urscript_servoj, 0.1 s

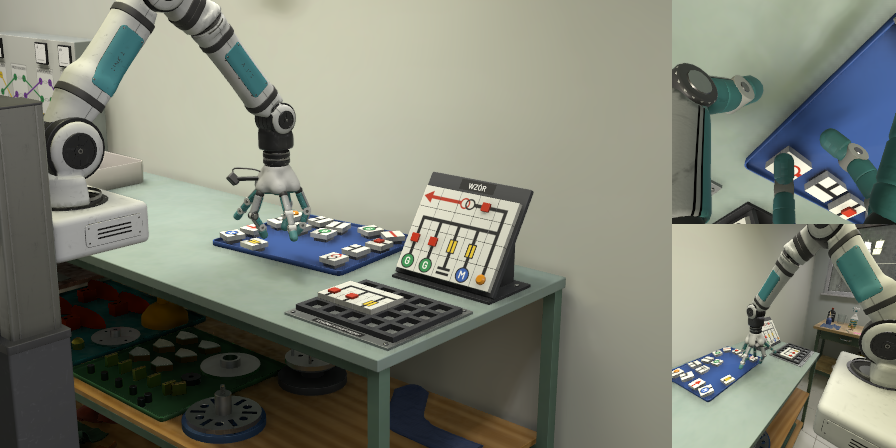R joints 4 30 111 0 39 4, 556 -34 954, 0 -1 -100, 99 -14 0, 61, tips 0 -38 147, 113 -37 129, 23 31 146, -23 31 147, -112 -37 129. Torso joints 744. Base. Camera -882 -1652 1574, 68 68 -27, 70 -71 -1
servoj([0.0684, 0.5271, 1.9371, -0.0067, 0.6730, 0.0739])
rq_move(156)
set_thumb([0.000, -0.038, 0.147])
set_index([0.113, -0.037, 0.129])
set_middle([0.023, 0.031, 0.146])
set_ring([-0.023, 0.031, 0.147])
set_little([-0.112, -0.037, 0.129])
set_torso([0.744])
set_base([0.000, 0.000, 0.0000])

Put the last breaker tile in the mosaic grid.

servoj([-0.0221, 0.5914, 1.8823, -0.0076, 0.6640, -0.0269])
rq_move(157)
set_middle([0.023, 0.032, 0.147])
set_ring([-0.023, 0.031, 0.146])
set_base([0.000, 0.000, -0.0001])
